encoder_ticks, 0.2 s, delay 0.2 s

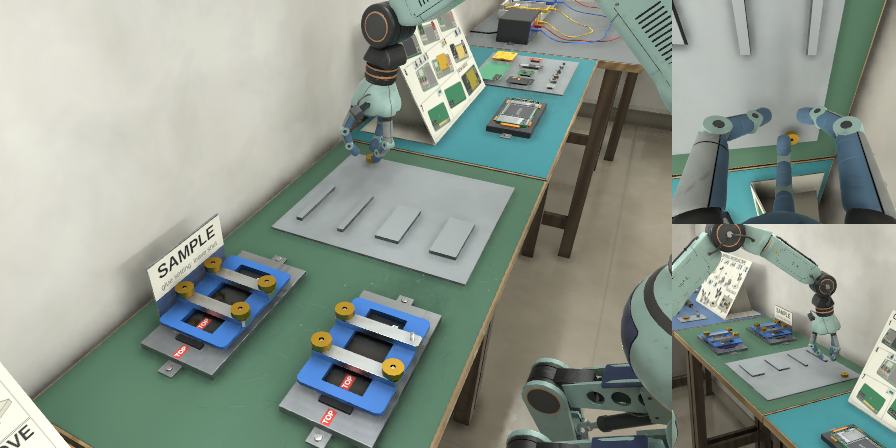R joints 10 27 87 5 47 16, 557 -92 67, 14 1 -99, 86 -49 12, 33, tips 0 -25 146, 21 13 146, -21 12 146. Torso joints 146. Base. Camera 137 805 554, 40 -73 -56, -88 -47 -2
2163,2354,3036,2106,2585,2235,33,0,-25,146,21,13,146,-21,12,146,146,0,0,2048

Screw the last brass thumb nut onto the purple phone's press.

2215,2479,2826,2084,2758,2061,33,0,-25,146,21,13,146,-22,12,146,146,0,0,2048
